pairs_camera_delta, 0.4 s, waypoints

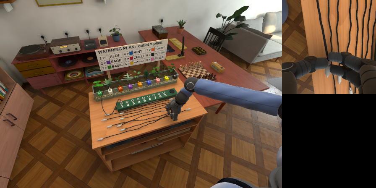R 235 158 1018, -9 53 84, -18 -84 51, 0, tips 0 -13 158, 15 7 160, -15 13 160. Base. Camera 920, 0 -69 -73

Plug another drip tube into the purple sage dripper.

position x=-21 y=-73 z=-53 rotation rx=+6.8 ry=-2.3 rz=+13.8 thumb thumb_x=+0 thumb_y=+3 thumb_z=-2 index index_x=+0 index_y=-3 index_z=-2 middle middle_x=+0 middle_y=-2 middle_z=-2 | base forward=+1 left=+1 turn_left=+0.0
